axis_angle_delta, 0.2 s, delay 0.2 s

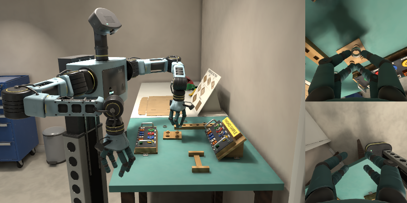R 364 -390 112, 0 0 -100, -99 11 0, 38, tips 18 -27 131, 19 27 131, -19 26 131, -19 -26 131. L 371 179 84, -9 3 -100, -19 -98 -1, 21, tips 19 19 131, 19 -19 131, -19 -8 131, -19 5 131. Base. Camera 819 -1060 561, -41 87 -26, 91 42 -3

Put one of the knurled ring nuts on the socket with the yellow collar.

right position: 0.0 0.0 0.0; gripper: 3.8; thumb: 0.0 0.0 0.0; index: 0.0 0.1 0.0; middle: 0.0 0.0 0.0; ring: 0.0 0.0 0.0
left position: -7.2 -11.0 0.5; rotation: -0.09 0.06 0.99 6.3; gripper: 0.6; thumb: 0.0 -0.3 -0.1; index: 0.0 0.6 -0.2; middle: 0.0 0.5 -0.2; ring: 0.0 -0.5 -0.3
base: 0.0 0.0 0.0
